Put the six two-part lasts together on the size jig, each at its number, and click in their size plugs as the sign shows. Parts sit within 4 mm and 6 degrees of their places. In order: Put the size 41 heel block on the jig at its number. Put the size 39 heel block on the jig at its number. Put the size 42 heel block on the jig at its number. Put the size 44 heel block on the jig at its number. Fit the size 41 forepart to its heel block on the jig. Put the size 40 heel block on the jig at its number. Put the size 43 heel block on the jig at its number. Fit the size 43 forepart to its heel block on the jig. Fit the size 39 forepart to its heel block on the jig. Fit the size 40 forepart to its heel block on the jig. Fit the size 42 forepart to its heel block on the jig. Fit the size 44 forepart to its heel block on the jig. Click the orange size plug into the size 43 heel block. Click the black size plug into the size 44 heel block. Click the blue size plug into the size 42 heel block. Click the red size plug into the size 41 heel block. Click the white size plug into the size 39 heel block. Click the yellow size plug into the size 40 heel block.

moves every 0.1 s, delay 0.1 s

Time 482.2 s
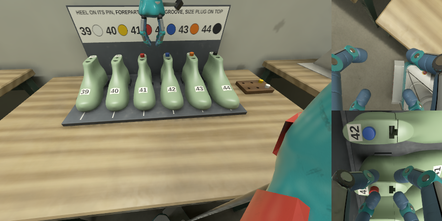C544 R496535373499600501435501424031t500478623i522500623m500522623r478500623e562467345 L389527233479595522503478597065t500539623i539500623m500461623r461500623e380473152 E460543

R550504483
R550505485
R551505487
R550506488
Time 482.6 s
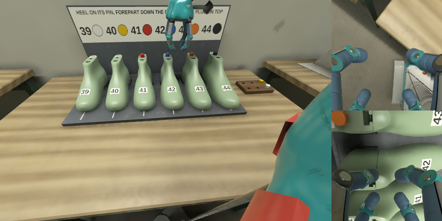C544 R521538366499600501436500423031t500478623i522500623m500523623r478500623e584464341 L389527233479595522503478597065t500539623i539500623m500461623r461500623e380473152 E460543

R551506489
R551506491500500499500
R552505492
R552505494
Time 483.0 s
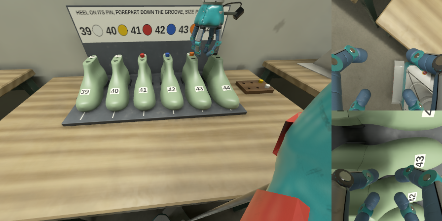C544 R544541362500600501436501423031t500478623i522500623m500523623r478500623e601460333 L389527233479595522503478597065t500539623i539500623m500461623r461500623e380473152 E460543

R551506495
R551506496
R551505498500499500500
R551505499
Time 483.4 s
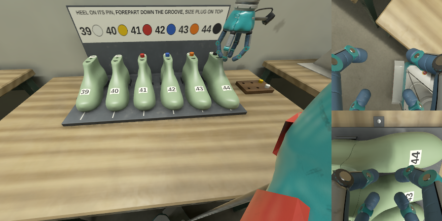C544 R567544361500600501436500423031t500478623i522500623m500523623r478500623e613454322 L389527233479595522503478597065t500539623i539500623m500461623r461500623e380473152 E460543

R552506501
R551506502
R552505503
R551505505
